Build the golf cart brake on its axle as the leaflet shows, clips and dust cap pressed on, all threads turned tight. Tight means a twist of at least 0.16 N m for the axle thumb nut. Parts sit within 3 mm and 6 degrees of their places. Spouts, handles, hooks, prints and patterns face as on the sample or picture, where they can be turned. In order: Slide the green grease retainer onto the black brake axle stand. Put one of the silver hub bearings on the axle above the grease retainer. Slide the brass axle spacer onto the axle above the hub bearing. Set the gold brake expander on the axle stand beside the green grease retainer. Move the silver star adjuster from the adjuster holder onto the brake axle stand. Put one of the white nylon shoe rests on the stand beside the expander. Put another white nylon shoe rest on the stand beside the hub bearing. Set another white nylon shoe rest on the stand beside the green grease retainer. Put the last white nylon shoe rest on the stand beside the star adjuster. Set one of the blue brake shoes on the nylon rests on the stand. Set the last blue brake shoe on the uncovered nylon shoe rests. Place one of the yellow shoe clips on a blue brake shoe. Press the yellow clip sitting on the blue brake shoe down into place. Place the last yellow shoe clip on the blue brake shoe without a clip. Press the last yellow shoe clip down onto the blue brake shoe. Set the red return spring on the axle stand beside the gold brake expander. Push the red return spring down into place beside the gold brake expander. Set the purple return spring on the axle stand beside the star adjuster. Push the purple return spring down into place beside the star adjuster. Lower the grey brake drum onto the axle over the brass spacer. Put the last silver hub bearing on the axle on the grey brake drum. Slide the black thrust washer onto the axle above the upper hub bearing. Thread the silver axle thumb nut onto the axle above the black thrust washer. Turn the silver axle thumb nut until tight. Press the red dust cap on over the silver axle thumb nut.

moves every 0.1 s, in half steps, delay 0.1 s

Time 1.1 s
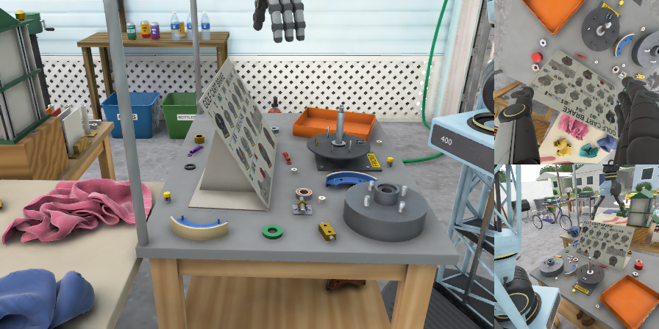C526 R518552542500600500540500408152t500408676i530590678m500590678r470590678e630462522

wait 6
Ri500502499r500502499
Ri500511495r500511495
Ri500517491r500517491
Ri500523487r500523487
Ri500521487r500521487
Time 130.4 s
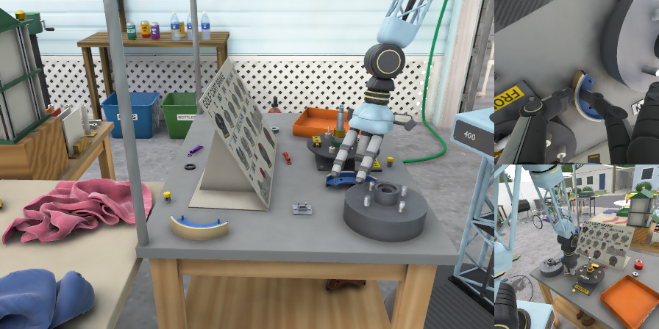C526 R576635503488598482448479417005t500485677i530624657m500514679r470624657e636466534

Rt500509496i500499501m500488495r500498502
R502502500500500498500t500517493i500495504m500479489r500495505
R502500502t500523490i500491507m500472484r500493506
R500488500i500492507r500492506
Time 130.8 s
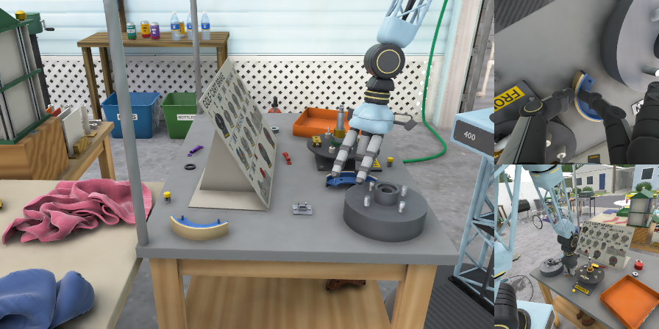C526 R576635503489598482448479417001t500486676i530620661m500511678r470621660e636466534

R500472500i500492506m500472485r500492506
R500450500500498500500t500519491i500492506r500492506
R500428502i500492505r500492505
R500406508i500492505r500492505
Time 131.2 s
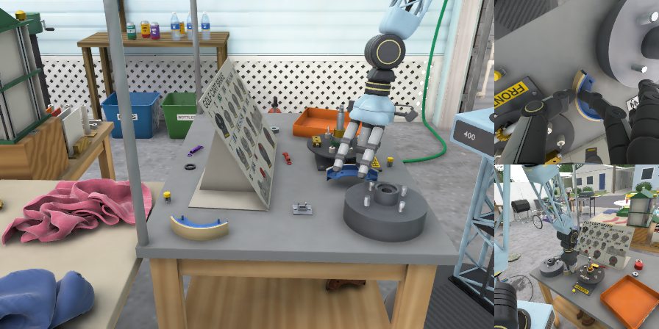C526 R576626503489598482448479417001t500487676i530610668m500512678r470611668e647463531

R500392512500498500500i500492505r500492505
R499388520500496500500i500492505r500492505
R499392530r500492505
R498398544498496500500r500493504
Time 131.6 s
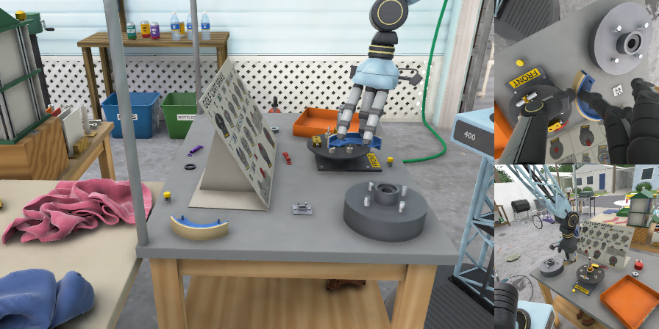C526 R576603507489598482450479416001t500487676i530601674m500512678r470602673e669458519

R496406560
R495426580500498500500
R496448596502498500500
R496476608
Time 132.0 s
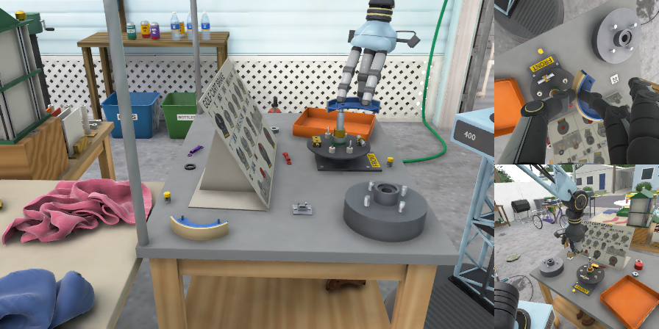C526 R576587522489598482452479415001t500487676i530600675m500512678r470598676e678458514

R494498612500498500500
R494524608500496498500
R494546600
R497570576502498500500
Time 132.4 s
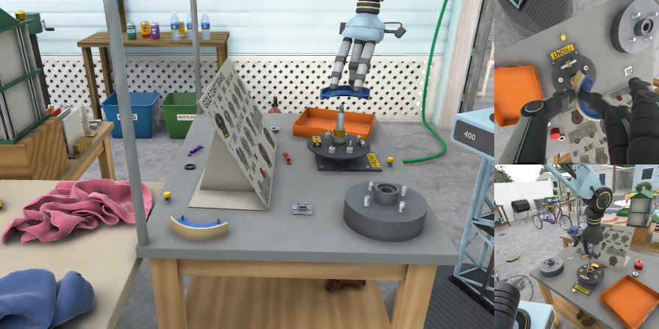C526 R574591545490598481454479414001t500487676i530600675m500512678r470598676e670458523

R500584552502498502500
R501578526
R500560510502498500500
R500540502
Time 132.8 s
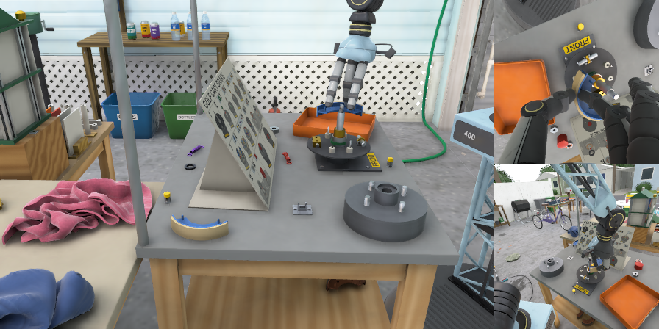C526 R574607552490598481455479413001t500487676i530600675m500512678r470598676e659460534

R500528500e487506522
R502516500
R500510500
hold
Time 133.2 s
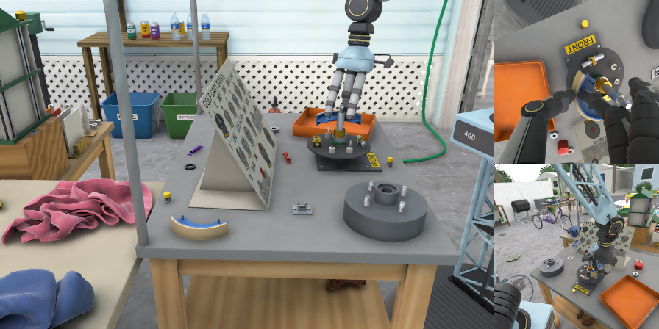C526 R574611552490598481455479413001t500487676i530600675m500512678r470598676e657461537

R500502500
hold
hold
R500500500
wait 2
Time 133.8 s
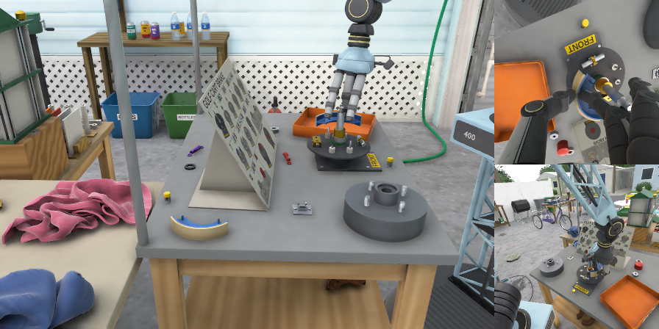C526 R574612552490598482455479413001t500487676i530600675m500512678r470598676e657461537

hold
R500508500500498504500
R500518500498496508500
R500524502
R500524500
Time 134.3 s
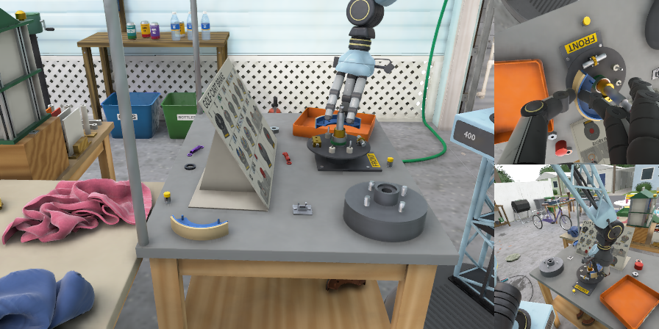C526 R574615552488597480458477412001t500487676i530600675m500512678r470598676e656462539

R500522498
R500518498
R500516500
R500516500
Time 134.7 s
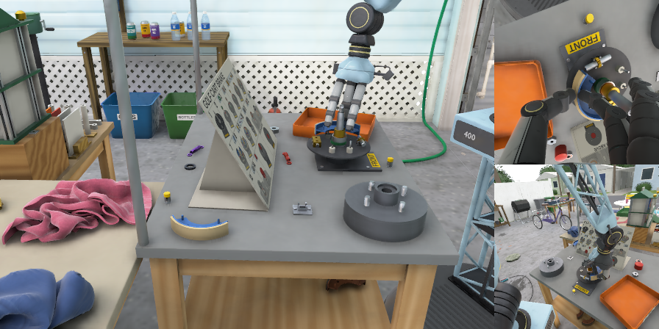C526 R574619552488597480457477412001t500487676i530600675m500512678r470598676e653463542

R500514500
R500512500
hold
R502502500
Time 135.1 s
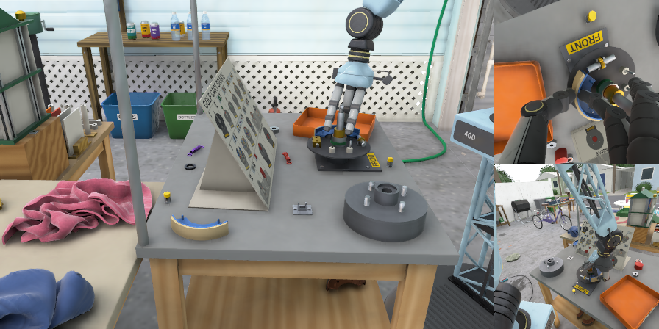C526 R574622552487597480457477413001t500487676i530600675m500511678r470598676e651464544

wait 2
Rt500514494m500478489
Rt500505498m500492497
Rt500499500m500501500
hold
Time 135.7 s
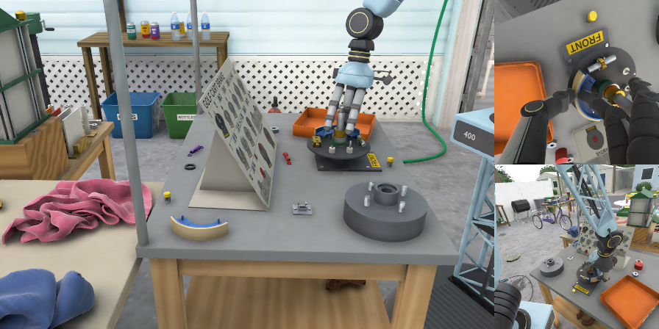C526 R574622552487597480457477413002t500486676i530600675m500512678r470598676e651464544

R500502498m500501500
Rt500500499m500502500
Rt500498499m500504500
Rt500495499i500508495m500507500r500509495
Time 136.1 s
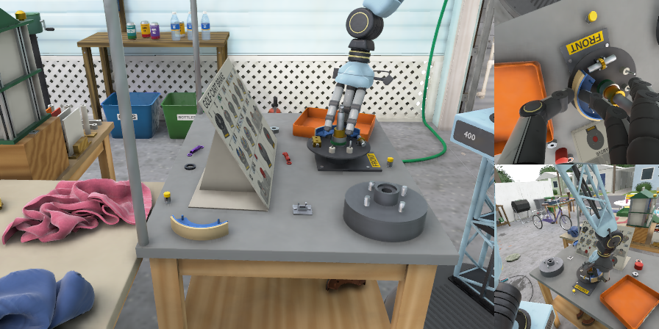C526 R574622552487597480457477413004t500484676i530600675m500512678r470598676e651464544

Rt500494500i500514491m500508501r500516491
Rt500496500i500518487m500508501r500516490
R498498500t500499500i500514490m500507502r500514491
R498488500i500512491m500508502
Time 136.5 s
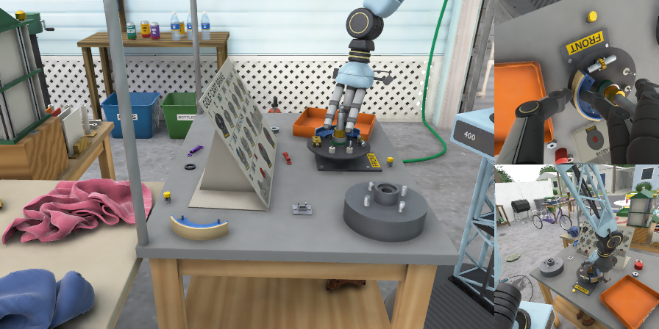C526 R574622552487597480457477413012t500479676i530614665m500515677r470612667e651464544

R500472498500502500500t500499500i500508494m500509502r500508494
R500450496500512500500i500505496m500505501r500505496
R496430496498524500500m500499500r500505496
R492426490498532500500m500497500r500506495
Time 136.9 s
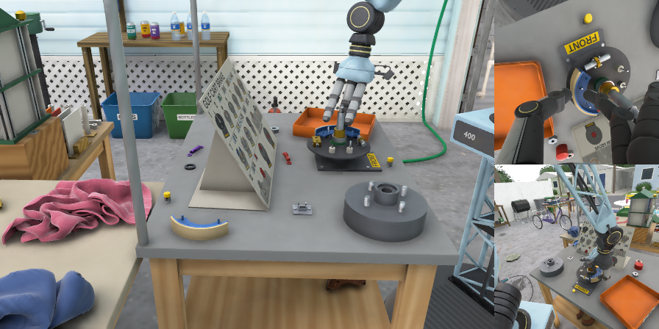C526 R574614551486597481452477415021t500479676i530624658m500523679r470619662e658461536

R489432482496538498500
R485442473496540498500m500498500r500504496
R481448469496540498500
R479456465496538500500
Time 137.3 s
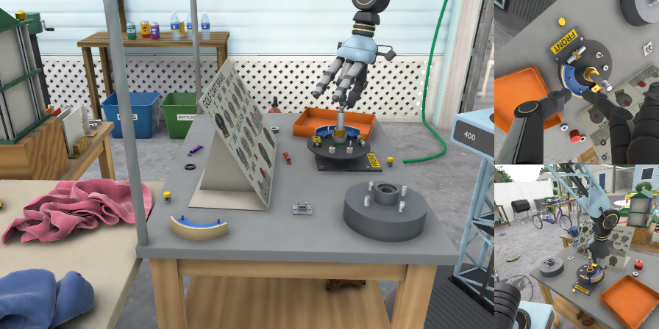C526 R571600547482597483431476432018t500479676i530624657m500520678r470622659e667459526

R476462459496538500500r500504496
R472468455498538502500r500503497
R470474451498538502500
R468478447498540504500
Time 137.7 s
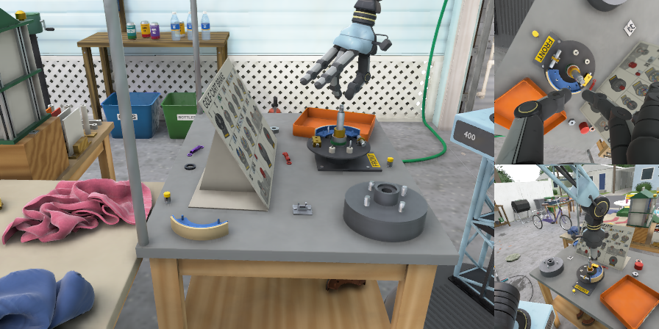C526 R566593539477597487415474455018t500479676i530624657m500520678r470621660e672458520

R466482445496540504500
R464488441496540504500r500503497
R462492438498538504500
R460494438498536504500
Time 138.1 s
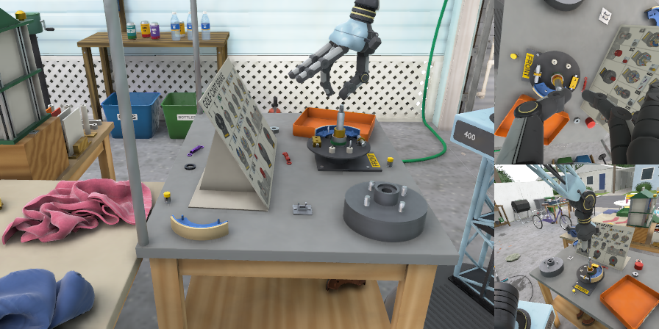C526 R559589527472596493406472482018t500479676i530624657m500520678r470620661e672458518

R462496440498536504500r500503497
R464500443498534504500r500503497
R466504443498530504500r500503497
R464504443498530504500r500503497
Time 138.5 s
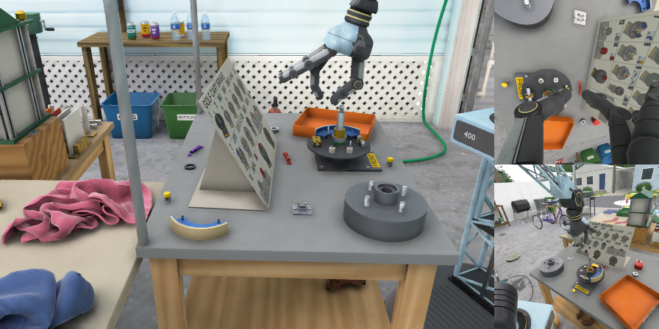C526 R551589514469595499405469507018t500479676i530624657m500520678r470618663e667458520

R464506443498530502500
R464508443498530502500
R462510438498532504500
R460510436498532504500r500506495e438512510
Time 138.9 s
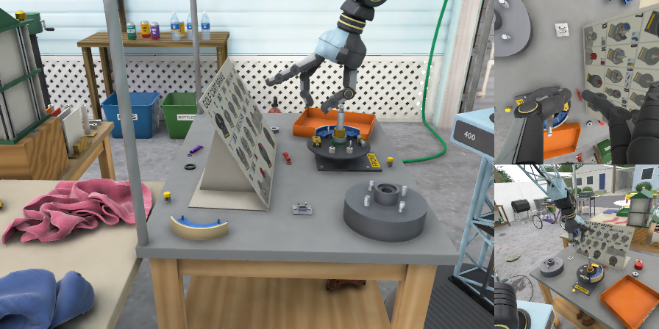C526 R543590502468595505409468527018t500479676i530624657m500520678r470616665e656460522

R459512432498532504500
R453514430496536504500
R451514422496538504500r500505496
R449514420498540504500r500505496
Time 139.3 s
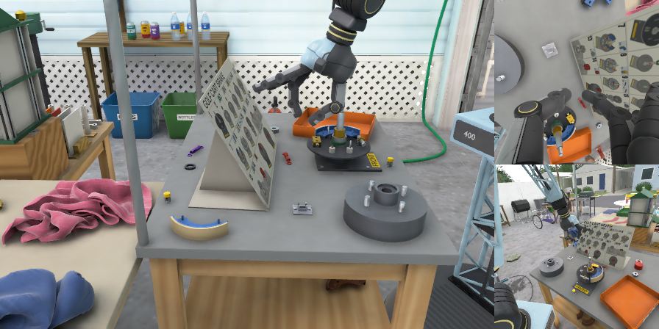C526 R534593488468594511420467550018t500479676i530624657m500520678r470618663e640464521

R449516422498540504500r500505496
R447516422498540504500r500504496
R447516422498538504500r500503497
R449516422498538504500e422546453
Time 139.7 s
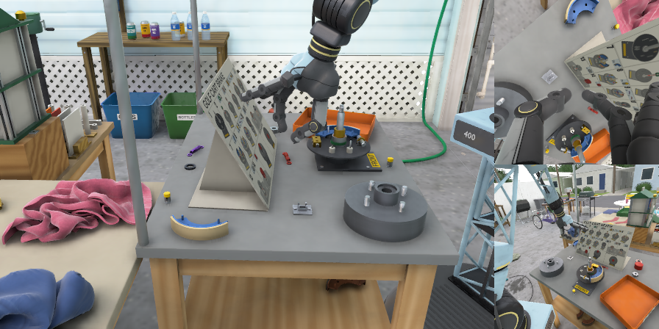C526 R523596471471594518439467572018t500479676i530624657m500520678r470623659e623472512

R447518424498538504500
R445518426498538504500
R445520424498538504500
R445520424498538504500
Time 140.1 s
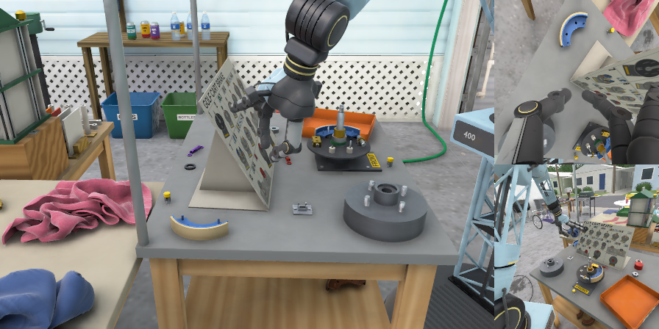C526 R512600455475594525462467587018t500479676i530624657m500520678r470624657e607483500

R443522426500538504500e434568435
R437524427500536506500e433578431
R433528429502536504500
R432530437502534504500e449592414
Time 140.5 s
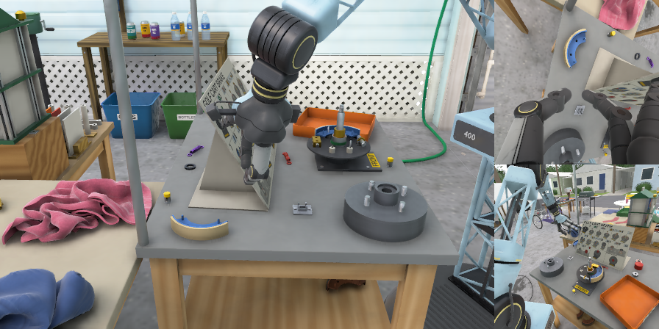C526 R499604440481593530489467594018t500479676i530624657m500520678r470624657e593500485

R434532447500532504500e462590406
R433532463500530504500e465594419
R429536481502526504500
R433542515502518504500
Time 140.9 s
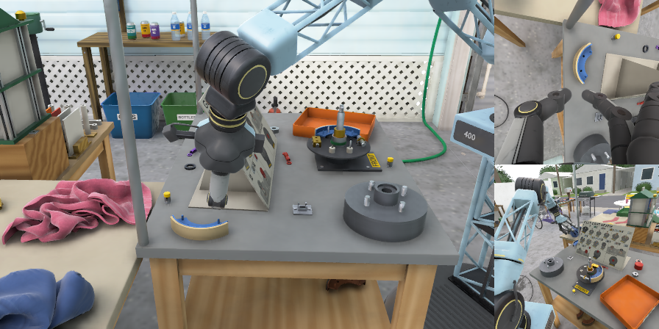C526 R485611430488593535512466593018t500479676i530624657m500520678r470625657e584521469

R446544556
R463542569
R478546551
R491546522
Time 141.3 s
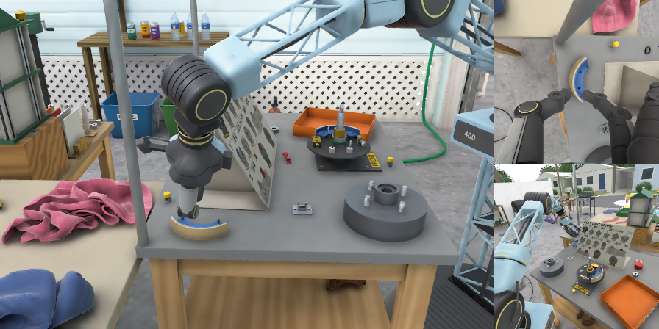C526 R475620440489593536518466592018t500479676i530624657m500520678r470625657e578528472

R498534506
R498520502
R500514500
R500510500
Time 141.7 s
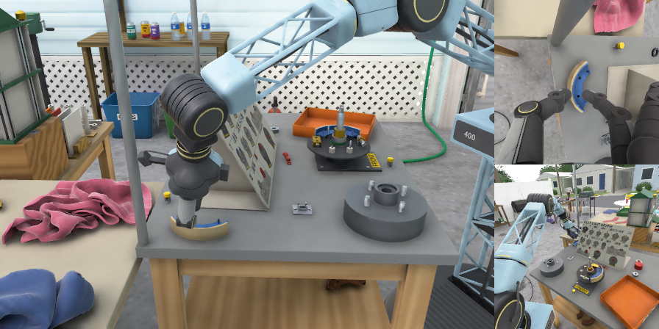C526 R474627441489593536517466592018t500479676i530624657m500520678r470625657e577530472

hold
R500502500
hold
hold
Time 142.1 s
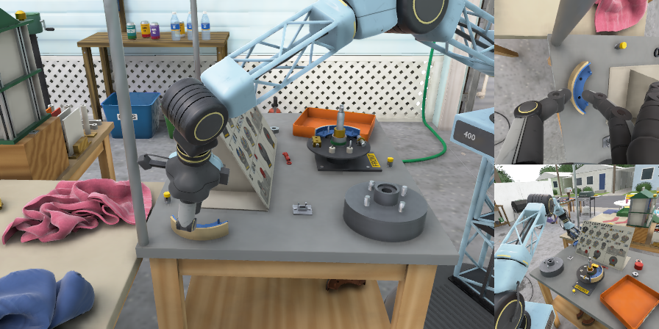C526 R474628441489593536517466592018t500479676i530624657m500520678r470625657e577530472

hold
R500508502500502500500
R502518504498502500500
R502528502
R500530502e490514506
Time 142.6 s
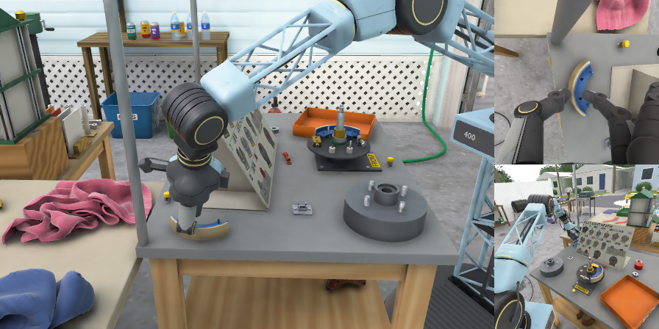C526 R474631441489593535518467593018t500479676i530624657m500520678r470625657e577531472

R500526500
R500518502
R502506500500500500500
hold
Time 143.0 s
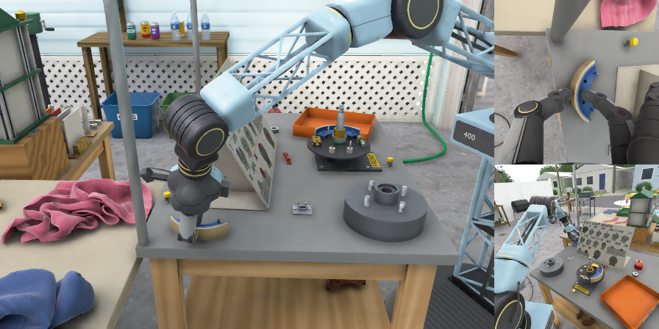C526 R474636441489593536518467593018t500479676i530624657m500520678r470625657e575533472

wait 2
Rt500502500m500498500
Rt500505500m500494500
R500500500
Rt500505500m500494500
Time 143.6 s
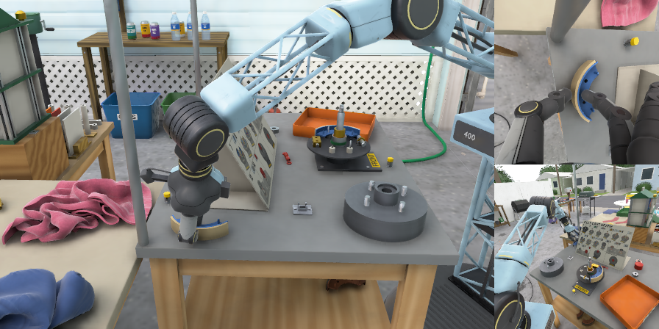C526 R474636441489593536518467593012t500481676i530624657m500517678r470625657e575533472

Rt500505500m500494500
Rt500505500m500494500
Rt500503499m500495498
Rt500509495i500497502m500484492r500495504
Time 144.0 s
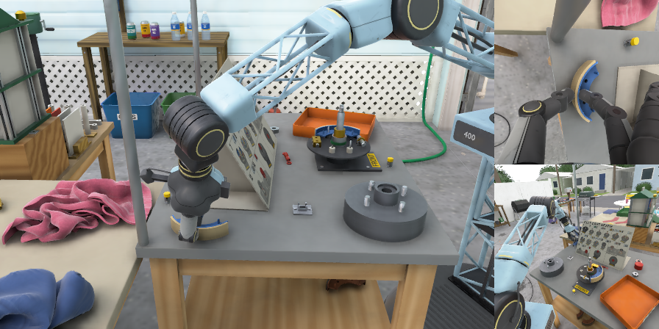C526 R474636441489593536518467593005t500485676i530624657m500513679r470625657e575533472

Rt500516492i500494505m500474486r500493506
Rt500518491i500492507m500472484r500493506
R500496500t500518492i500492506m500472485r500492506
R500486500i500492506r500492506
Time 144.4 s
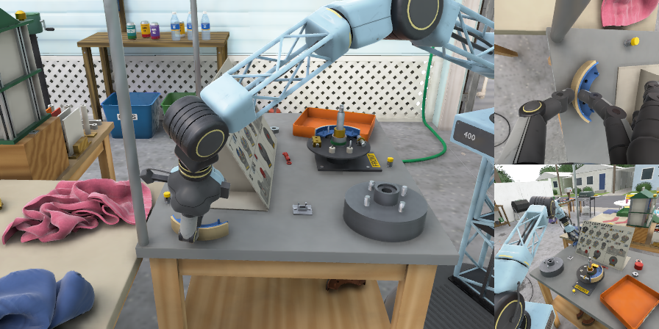C526 R474636441489593536518467593002t500485675i530617664m500511678r470617663e575533472

R502472498i500492506r500492506
R518454491i500492505r500492505
R539444482i500492505r500492505
R567448469r500492505
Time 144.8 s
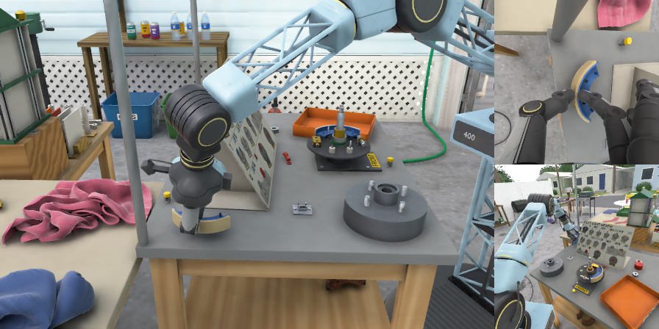C526 R478628439489593535518467593002t500486675i530607671m500511678r470607670e579526472

R588460459i500494503r500492505
R602472460i500494503r500492504
R605478470e554428500
R604476500i500495503e555422516
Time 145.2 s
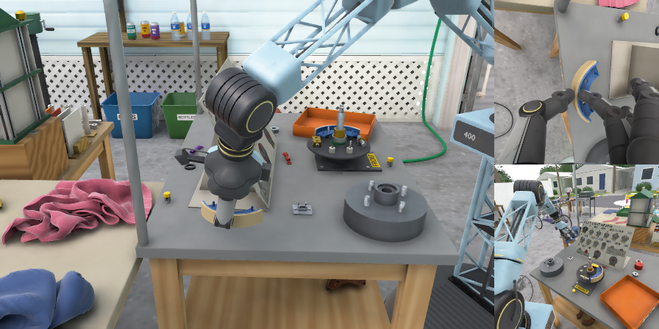C526 R498621432488593535518467593002t500486675i530600674m500511678r470598675e591510470

R601472530502498498500i500495502r500497501e559416530
R596468556
R587468569500496498500
R577470581500496498500
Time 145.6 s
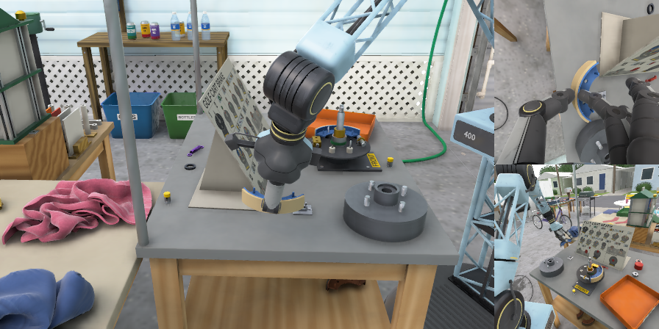C526 R518616441487593536516466593002t500486675i530595676m500511678r470595676e605492478

R571468587500496498500
R567470589e560438558
R562470593500498498500e558444560
R558470596502496498500
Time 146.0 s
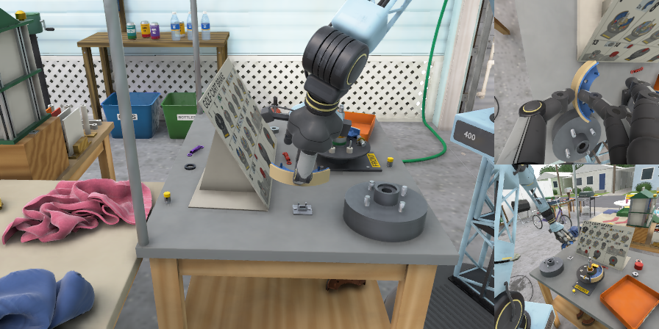C526 R533610460486593535513467593002t500486675i530595676m500511678r470595676e618478490

R558470596502496498500
R558472594502496498500
R556474598
R556476598500496498500
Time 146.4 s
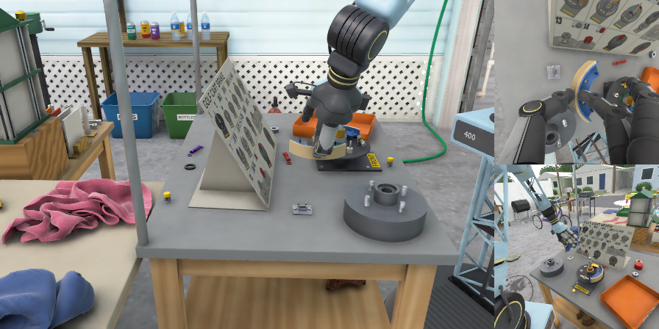C526 R545604480486593535510466594002t500486675i530595676m500511678r470595676e633468501

R556478598500496498500
R558482598502496498500
R556490596502496498500
R554502594502496500500
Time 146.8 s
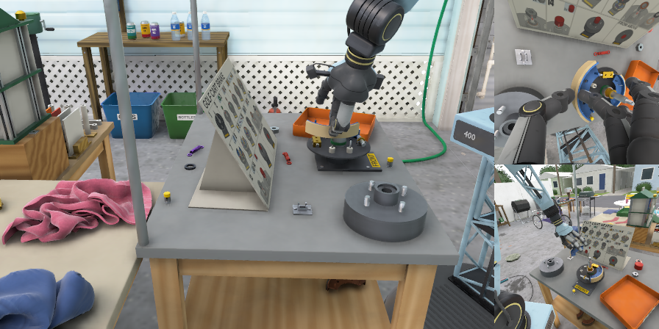C526 R557601501485593534507466594002t500486675i530595676m500511678r470595676e649462509

R551514588500496500500
R538530564500496498500
R523540535
R508538512
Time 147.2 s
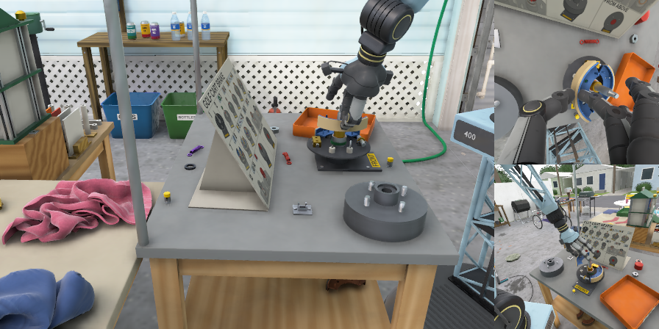C526 R565607515484593534504467594002t500486675i530595676m500511678r470595676e654460513

R502526502502500500500
R500516500
R500510500
R500504500
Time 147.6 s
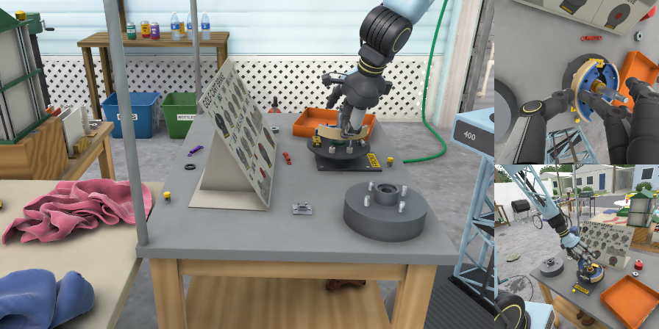C526 R565611515484593534504466594002t500486675i530595676m500511678r470595676e651461512

R500502500
hold
hold
hold
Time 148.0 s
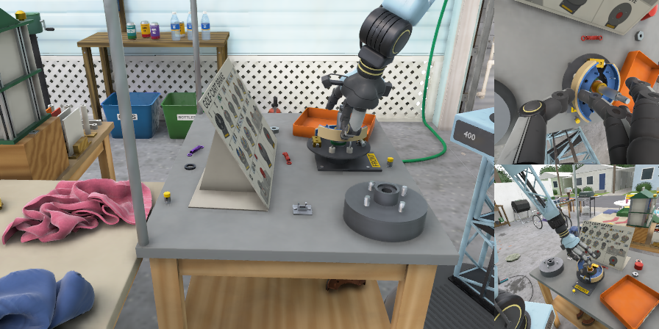C526 R565611515484593534504466594002t500486675i530595676m500511678r470595676e650461512

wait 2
R500510500500498498500
R500520500500496498500
R500526500500496498500
R502524500
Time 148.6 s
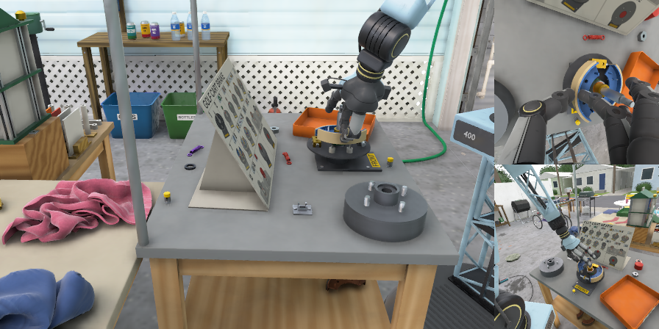C526 R565615515485593534501466594002t500486675i530595676m500511678r470595676e647462511

R500520500
R500518500
R500518500e484506503
R502516500
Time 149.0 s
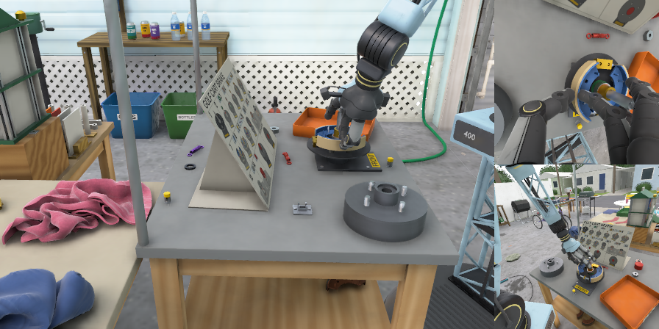C526 R565619515485593534501466594002t500486675i530595676m500511678r470595676e643463511

R500514500
R500512500
R500508500
hold
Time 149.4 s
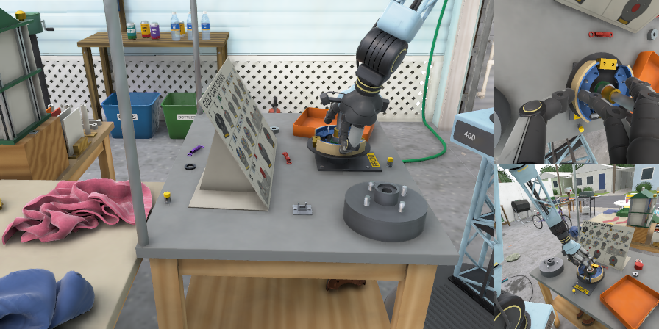C526 R565622515485593534501466594002t500486675i530595676m500511678r470595676e641464510

hold
Rt500514494i500499500m500479490
R500500500t500505498i500499500m500493497
Rt500499500i500501500m500501500
Ri500501500
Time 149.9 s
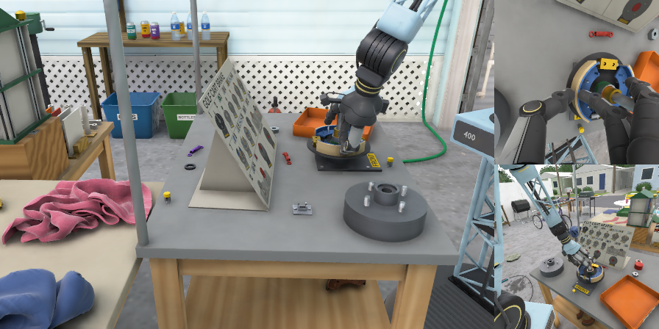C526 R565622515485593534501466594004t500485675i530595676m500513678r470595676e641464510

Rt500499500
Rt500499500m500500499
Rt500497500m500502499
Rt500496500
Rm500502500
Rt500498500i500507497m500502500r500507497
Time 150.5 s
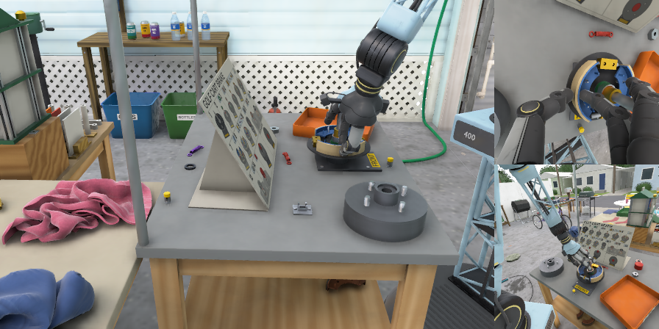C526 R565622515485593534501466594011t500481675i530596676m500515678r470595676e641464510

R500498500i500517491r500516491
R500486500i500517490r500517490
R500470500t500498500i500516490m500503500r500516490
R498444500498496500500t500495500i500512491m500506500r500514490
